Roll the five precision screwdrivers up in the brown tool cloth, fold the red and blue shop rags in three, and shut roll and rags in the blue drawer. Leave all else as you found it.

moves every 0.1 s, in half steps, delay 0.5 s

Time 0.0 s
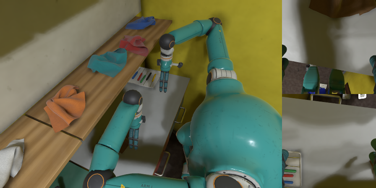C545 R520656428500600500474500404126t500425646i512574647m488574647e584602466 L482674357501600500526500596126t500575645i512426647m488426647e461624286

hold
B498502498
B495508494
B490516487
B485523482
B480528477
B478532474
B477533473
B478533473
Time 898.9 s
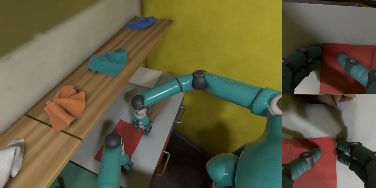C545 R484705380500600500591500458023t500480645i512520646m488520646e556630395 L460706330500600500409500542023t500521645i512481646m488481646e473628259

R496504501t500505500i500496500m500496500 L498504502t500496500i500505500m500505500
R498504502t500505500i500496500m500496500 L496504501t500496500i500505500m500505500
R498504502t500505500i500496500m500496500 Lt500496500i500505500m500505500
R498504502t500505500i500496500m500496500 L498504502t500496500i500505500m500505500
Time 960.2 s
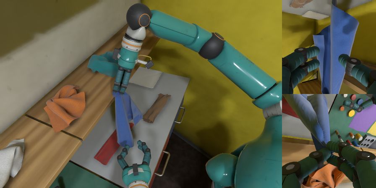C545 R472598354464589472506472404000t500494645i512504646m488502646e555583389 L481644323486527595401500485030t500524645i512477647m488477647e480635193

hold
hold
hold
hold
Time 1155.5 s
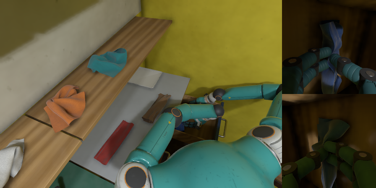C545 R566727431447582524574558466000t500490645i512501646m488502646e650642380 L553727402447581524426442534000t500509645i512496646m488495647e520651360

R502500500500500498500
L500500500
hold
hold
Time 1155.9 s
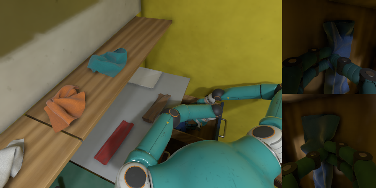C545 R570732429456588520580548463000t500490645i512501646m488502646e649643381 L556732400456588520420452536000t500509645i512496646m488494647e518653361

R502508498497500493500 L502508498497500493500
R504514499494500487500 L505514497494500487500
R504516499492500485500 L504516499492500485500
R505514497492500485500 L504514499492500485500
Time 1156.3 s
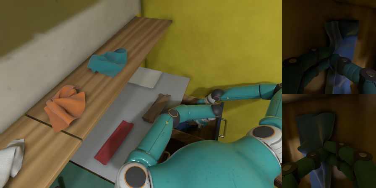C545 R571732429458589520581546463000t500490645i512501646m488502646e649643382 L557733400458589519419454537000t500509645i512496646m488494647e518654361

R504510499 L504508499
Rt500510496 L500502498499500496500
L502502498
hold
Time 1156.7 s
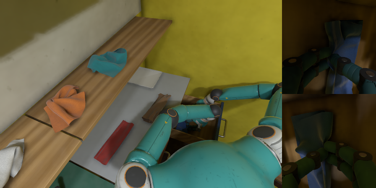C545 R571734429462591518583542462000t500490645i512501646m488502646e647643383 L558734399462591517417458538000t500509645i512496646m488494647e516654361

Rm500492496
Lm500508496
R500498500498500498500t500504497i500500499m500499498 Lt500496497i500501498m500502498
Rt500494500i500513501m500511500 L500498500498500498500t500506499i500490500m500491499
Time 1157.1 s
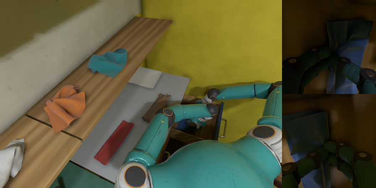C545 R572736429469594515585535461000t500490645i512501646m488502646e645644385 L559736399469594514415466539000t500509645i512496646m488494647e513655363

R500498500498500498500t500487501i500521501m500518501 Lt500514501i500482501m500484500
R502500498498500498500t500486501i500520501m500519501 L500498500498500498500t500515502i500482502m500483501
R502498498 Lt500510501i500489501m500489501
R502498500498500498500m500506500 L500498500498500498500t500504500
R500498500 Lm500499500
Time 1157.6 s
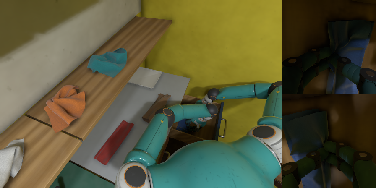C545 R572736429469594514585534461000t500490645i512501646m488503646e645644385 L559736399469594514414466539000t500509645i512496646m488494646e513655363

R500498500498500498500 L500498500498500498500
R500498498501500496500 L502498498
R502496500 L502496498500500498500
R502486498500500500500 L504486499
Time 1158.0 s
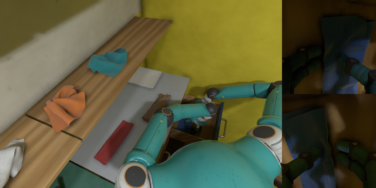C545 R572736428471595513586532460027t500477645i512521646m488521647e644644385 L559736399471595513414468539028t500523646i512478647m488478647e512655363

R504474499500500502500 L504474499502500502500
R504468499501500504500 L505468497501500504500
R505468497501500504500 L505468497501500504500
R505468497501500504500 L504468499501500504500
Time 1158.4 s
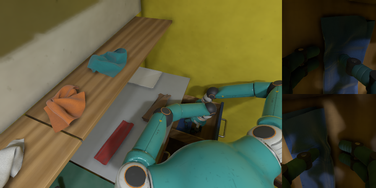C545 R573735428473595513587530460030t500476645i512523647m488523647e644644385 L559735399472595512413469540030t500524646i512477647m488477647e511655364

R504470499501500504500 L504470499501500504500
R502480498 L502480498502500502500
hold
R500500500
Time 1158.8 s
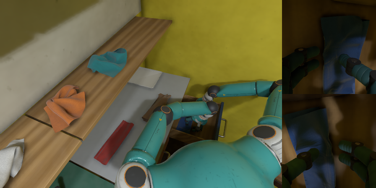C545 R573731428472595513586531460030t500476645i512523647m488523647e646641384 L560731399471595513414468539030t500524646i512477647m488477647e511652364

hold
hold
hold
Le498510500
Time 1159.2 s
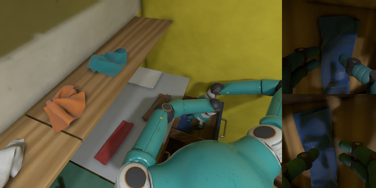C545 R574725428469594514585534460030t500476645i512523647m488523647e649638382 L561725398469594514415466539030t500524646i512477647m488477647e512649364

Le494528497
L500500500e493540495
Le493544493
Le495546491
Le498540489
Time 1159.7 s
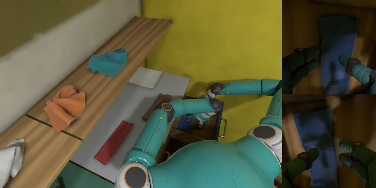C545 R574725428469594514585534460030t500476645i512523647m488523647e649638382 L560725398469594514415466539030t500524646i512477647m488477647e512648364

hold
hold
hold
R500498500t500499500i500501500m500501500 L500498500i500499500
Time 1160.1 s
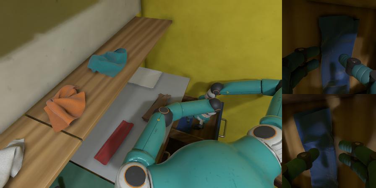C545 R574725428469594514585534460030t500476645i512523647m488523647e649638382 L561725398469594514414466539030t500524646i512477647m488477647e510656363

R500484500t500498500i500502500m500502500 L498484500t500502500i500498500m500498500
R498468502 L498468502
R495450503e503472496 L496450501
R495438503 L496438499e489456517
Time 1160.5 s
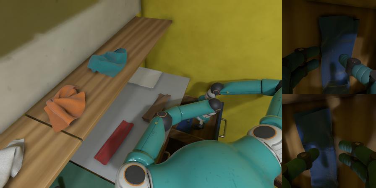C545 R574725428469594514585534460030t500476645i512523647m488523647e649638382 L561725398469594514415466539030t500524646i512477647m488477647e510661362

R498434502500502500500 L494432501500502500500e487436520
R498432498500504500500 L492432501500506500500e483434518
R501432494500510500500 L488434500500512500500e477436515
R501432492500516500500 L484432499500516500500e473428514
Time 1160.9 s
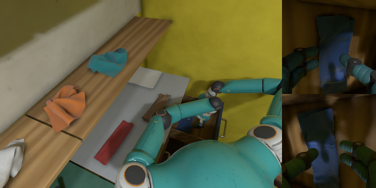C545 R574720428469594514585534460033t500474645i512525647m488525647e649636381 L560720398469594514415466539033t500526646i512476647m488475647e509659363

R502434488500520500500 L482432501500518502500e474428510
R502436488500520500500 L484436501498518502500e477434506
R503448492500514500500 L488450500498516500500e481442503
R501466494498510500500 L492464499500510500500e486458500
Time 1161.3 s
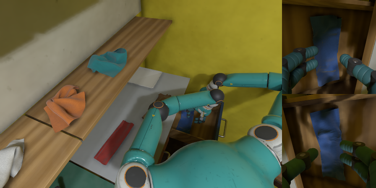C545 R573706428469594515584534458034t500474645i512525647m488525647e650630379 L559706398470594516416466542034t500526646i512475647m488475647e506648367

R500482498 L498480502500504500500
R500496500
L500502500
hold
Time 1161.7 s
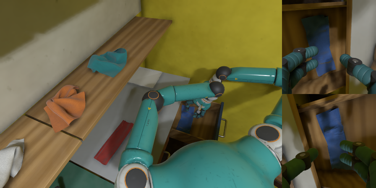C545 R574692426472594520578535447034t500474645i512525647m488525647e653624376 L555692399471594519422466552034t500526646i512475647m488475647e501633369

B500500501
B499499506
B497497517
B494494529
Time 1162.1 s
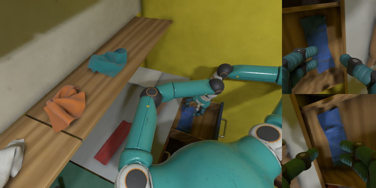C545 R574689425472594520576534445034t500474645i512525647m488525647e653622375 L555689399472594520424466555034t500526646i512475647m488475647e499628369

B492492541
B491490551
B489489561
B488487568
B487486574
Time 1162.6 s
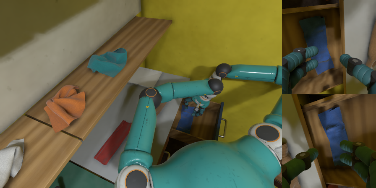C545 R571689426472594519577534446034t500474645i512525647m488525647e652622377 L553689399472594519423466553034t500526646i512475647m488475647e498628367

B487485577
B487485578
B487485577
B487486575
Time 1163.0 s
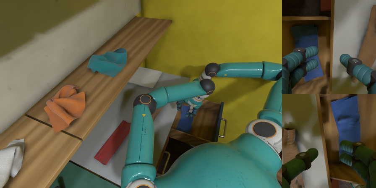C545 R556689426469594515584534458034t500474645i512525647m488525647e642622389 L541689396469594515416466541034t500526646i512475647m488475647e491628357

B488487570
B489488565
B490490555
B492492545
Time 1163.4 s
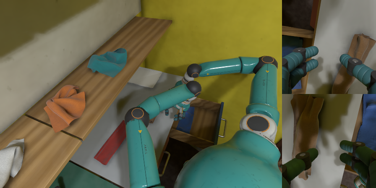C545 R532689421467594507591534478034t500474645i512525647m488525647e624622405 L524689389467594508409466521034t500526646i512475647m488475647e484628340

B494494535
B496496523
B498498510
hold
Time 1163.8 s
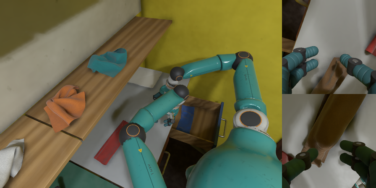C545 R511689412466594500594534498034t500474645i512525647m488525647e604622416 L510689380466594501406466502034t500526646i512475647m488475647e481628323

hold
R492502489500506498500 L485500490500506498500 B500500500
R485502477500514498500 L467502479500514498500
R475502466501520496500 L448504468499522496500
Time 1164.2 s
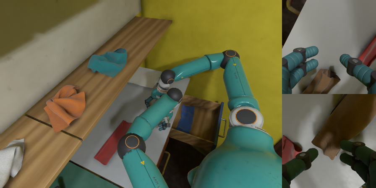C545 R500689406466594497594534508034t500474645i512525647m488525647e593622420 L503689373466594497406466491034t500526646i512475647m488475647e481628314

R470502459499526494500 L440504460499526494500
R466504456499528494500 L436504459499528494500
R467504454499528494500 L434504459499528494500
R469504455499528494500 L434502457497530493500
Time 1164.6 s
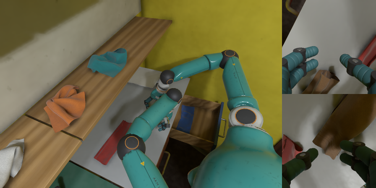C545 R500689405467594497594534507034t500474645i512525647m488525647e592622420 L502689373466594497406466493034t500526646i512475647m488475647e479628313

R468504457501528494500 L434502457497528493500
R469504455501528494500e429500487 L434504459499528494500
R466506456499526494500e430496483 L431506461499526494500
R456510461497522491500e423506478 L430510469495522491500
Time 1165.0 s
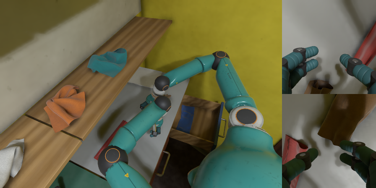C545 R494689397470595502595530490034t500474645i512525647m488525647e581624421 L490690365470595503405470510034t500526646i512475647m488475647e465628302

R445516465494518487500e415516472 L427516474494518487500
R438516468492516487500e416516466 L427518478492514487500
R440518470492516487500 L428518479492514487500
R451514476494512489500 L444512483496512489500
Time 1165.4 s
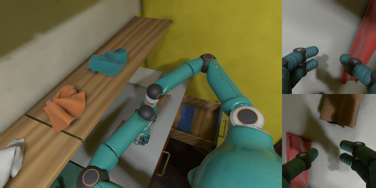C545 R487690387475597508592526471034t500474645i512525647m488525647e566625419 L476690356476597508408474530034t500526646i512475647m488475647e453628287

R468512483497508491500 L463510488497508493500
R483504491 L481504495
hold
L500500500500500500500
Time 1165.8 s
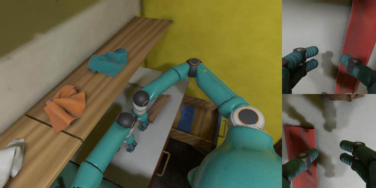C545 R476693379485599507589517457034t500474645i512525647m488525647e549627413 L461693350485599507411484544034t500526646i512475647m488475647e446631275

L502500500
R500502500498500500500
R495504503 L495504503498500498500
R487506504498500498500 L489508504
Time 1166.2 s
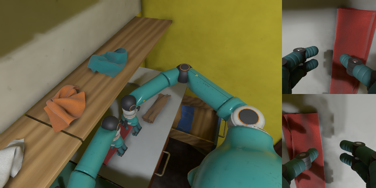C545 R469696375492600505586510451034t500474645i512525647m488525647e539629408 L452696347491599505414490549034t500526646i512475647m488475647e444633270

R479510505499500496500 L481510505497500495500
R476512508497500495500 L477512506497500495500
R474514508497500495500 L474514508497498495500
R474516508497500495500 L476516508497498495500
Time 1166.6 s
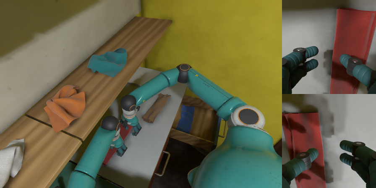C545 R469696375491600505586510451034t500474645i512525647m488525647e539629408 L452696347491599505414490549034t500526646i512475647m488475647e444633270

R481520505 L485520506
R489524504 L491526503
R496522501 L496522501
R498516502500500500500 L498516502
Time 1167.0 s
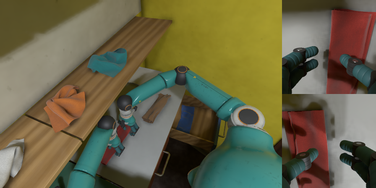C545 R465698376494600503587507450034t500474645i512525647m488525647e536631406 L449697348494600503413493550034t500526646i512475647m488475647e444635272

R500508500
R500504500
hold
hold
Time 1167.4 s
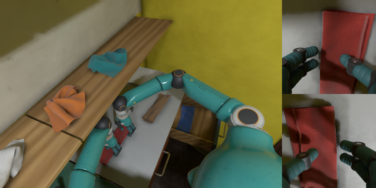C545 R461702378496600502587504450034t500474645i512525647m488525647e533634403 L445702349496600502413496549034t500526646i512475647m488475647e445637274

R500502500 L500502500
R500504500 L500506500
hold
hold
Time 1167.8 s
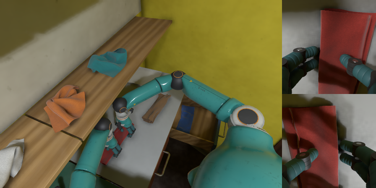C545 R461704378496600502587504450034t500474645i512525647m488525647e532635403 L445704349496600502413496549034t500526646i512475647m488475647e445638274

hold
R500502498 L500502500
R500504500
R500504500 L500504500
hold
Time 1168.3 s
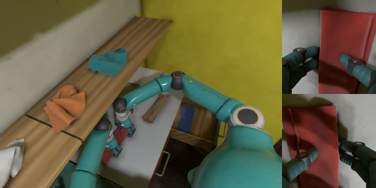C545 R461705378496600502587504451034t500474645i512525647m488525647e532636403 L445705349496600502413496549034t500526646i512475647m488475647e445639274

hold
hold
hold
L500502500
hold
